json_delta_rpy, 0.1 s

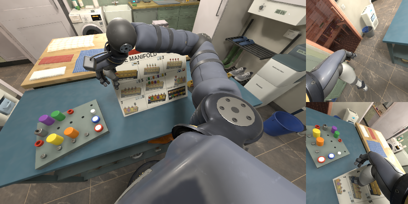R 454 -157 222, 0 0 -100, 96 30 0, 39, tips 15 20 125, 24 74 125, 6 73 125, -10 41 66, -21 39 59. L 297 558 239, 0 0 -100, -88 -48 0, 96, tips 15 12 123, 21 -106 124, 4 -106 125, -12 -107 122, -28 -104 102. Base. Head -45 52. Camera 103 -53 521, 43 -43 -79, -71 -70 0

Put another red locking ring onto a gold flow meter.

{"right": {"position": {"x": 10.9, "y": 13.0, "z": -5.8}, "rotation": {"roll": 0.1, "pitch": -0.1, "yaw": -3.5}}}
